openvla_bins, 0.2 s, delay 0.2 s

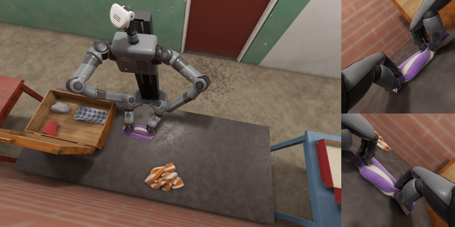R -300 102 1264, -3 65 76, -4 76 -65, 7, tips 16 36 122, 25 59 124, 6 59 124, -13 56 121. L -165 128 1258, -24 71 66, 41 -55 73, 3, tips 18 -36 123, 24 -55 126, 6 -57 124, -13 -50 120. Base. Camera 1999, 3 -39 -92

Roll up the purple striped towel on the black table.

128 128 128 128 128 128 0 128 128 128 128 128 128 128 128 128 128 128 128 128 128 128 128 128 128 0 128 128 128 128 129 128 128 128 128 128 128 128 128 128 128
